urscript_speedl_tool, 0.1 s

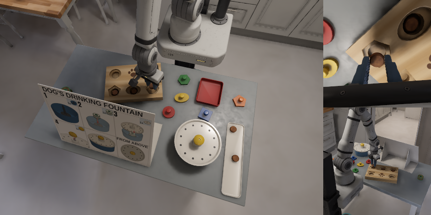R -77 690 380, 1 100 0, -84 0 54, 27. Base. Camera 761, -4 93 36, 100 5 0

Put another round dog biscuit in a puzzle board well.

speedl(in_tool([0.000, 0.000, 0.000, 0.00, 0.00, 0.00]), a=5)
rq_move(195)
set_base([0.000, 0.000, 0.00])
